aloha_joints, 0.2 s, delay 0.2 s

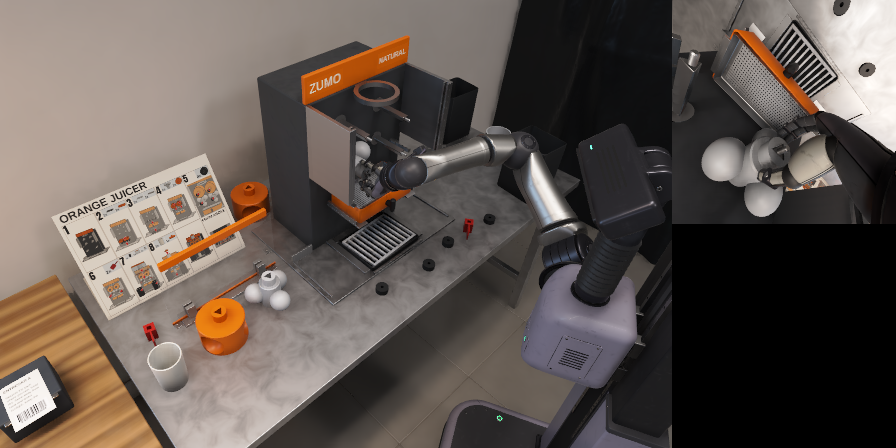R joints 131 45 64 101 69 82 82, 590 -234 1017, 87 -50 -6, -6 2 -100, 49, tips 13 8 105, 20 70 106, 5 70 106, -8 34 55. Torso joints 604. Base. Camera 267 736 1775, 28 -68 -68, -92 -38 0
[2.295, 0.793, 1.121, 1.760, 1.212, 1.439, 1.425, 0.61, 0.013, 0.008, 0.105, 0.020, 0.070, 0.106, 0.005, 0.070, 0.106, -0.008, 0.034, 0.055, 0.604, 0.000, 0.000, 0.000]

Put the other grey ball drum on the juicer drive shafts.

[2.360, 0.846, 1.129, 1.961, 1.240, 1.511, 1.447, 0.62, 0.012, 0.007, 0.105, 0.020, 0.071, 0.106, 0.005, 0.072, 0.106, -0.008, 0.034, 0.055, 0.604, 0.000, 0.000, 0.000]
